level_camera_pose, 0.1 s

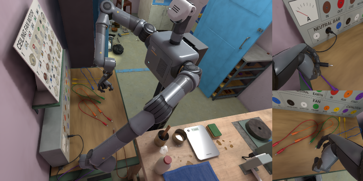R -76 832 711, 46 84 -30, -82 53 22, 18, tips 17 22 107, 26 70 109, 6 44 75, -13 40 67. L -126 921 283, 0 93 37, 99 -4 12, 0, tips 16 -33 107, 24 -48 109, 6 -44 70, -13 -40 61. Base. Camera 951, 12 74 66, 99 -16 0
R481708428546584470418553522018t500500500i500500500m500500500r500500500 L468730321500593537599496512000t500500500i500500500m500500500r500500500 B500500500

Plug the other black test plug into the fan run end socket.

L468729321500593537599495512000t502494498i500505497m500500497r500500498
